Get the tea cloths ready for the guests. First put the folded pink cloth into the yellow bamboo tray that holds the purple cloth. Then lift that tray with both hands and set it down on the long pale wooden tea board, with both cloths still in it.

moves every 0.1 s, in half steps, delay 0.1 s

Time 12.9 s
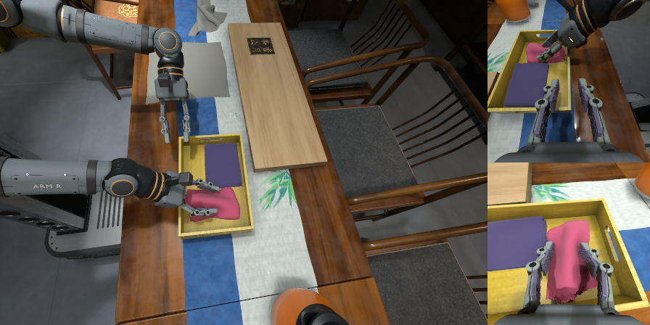C564 R486649293578563497497500400055e370577280 L461633333508557419401500489036e380573374

R477420490528522498497
R479434482554540498497
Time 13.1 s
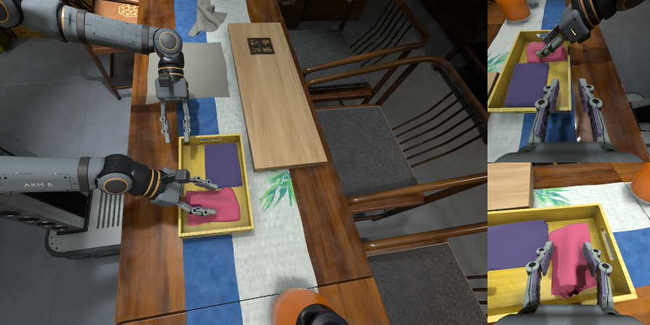C564 R484644293578563497496501400055e366576281 L461633333508557419401500490036e380573374

R484456477577556496500
R490474473585562497500
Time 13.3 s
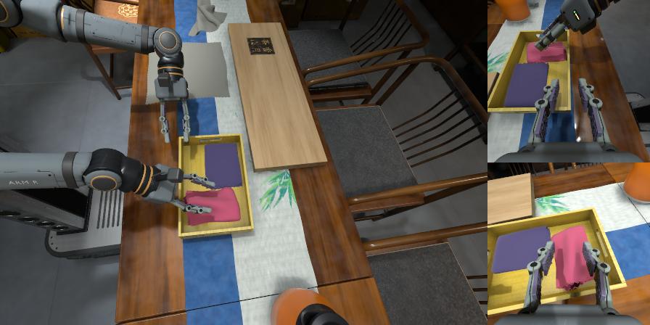C564 R482638292578563498488511401052e362576281 L461633333508557419401500490036e380573374

R492486471589566497500
R494492471589564497496
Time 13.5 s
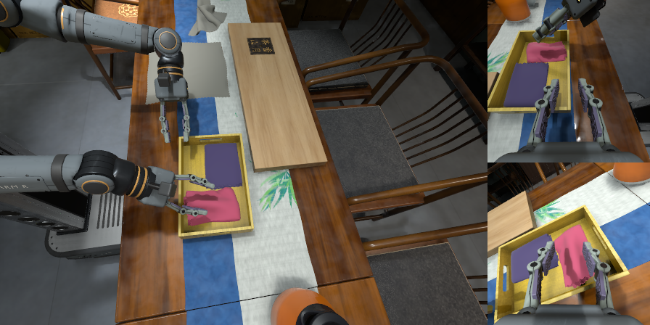C564 R482635290578562499472534410052e360576279 L461633333508557419401500490036e380573374

R494494471589564497500
R494496473588564499500
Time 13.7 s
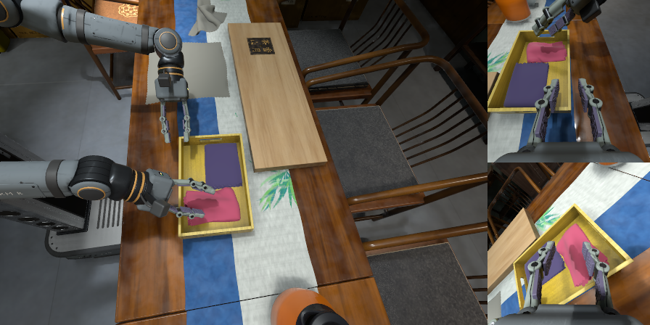C564 R481635287579562500458554428048e359576276 L461633333508557419401500489036e380573374

R494496473588564501500
R494496473588564501496
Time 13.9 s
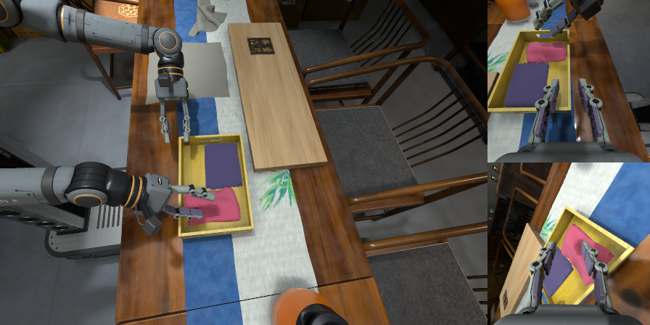C564 R481634285579561502447570451048e358576273 L461633333508557419401500489036e380573374

R496496474590564501500
R496496474590564501500
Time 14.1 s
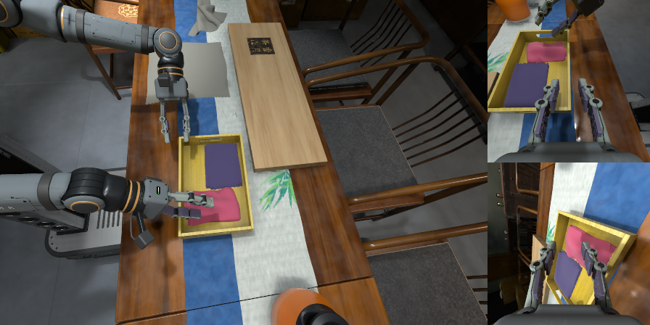C564 R480634283579561502441578480044e358576271 L461633333508557419401500489036e380573374

R496496474590562501500
R494496473590562503496
